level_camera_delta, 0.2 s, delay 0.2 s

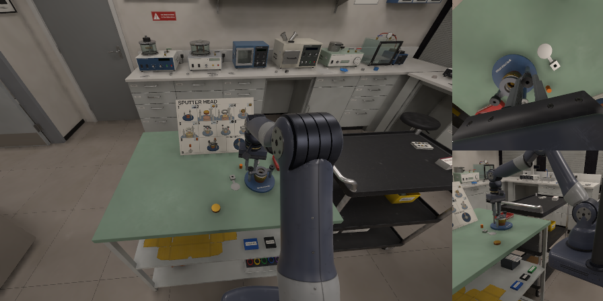R 109 567 550, 1 100 0, -99 1 14, 23. Base. Head 3 40. Camera 674, 0 65 76, 100 0 0

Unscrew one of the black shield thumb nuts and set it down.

R496491482500561500492 B500500500
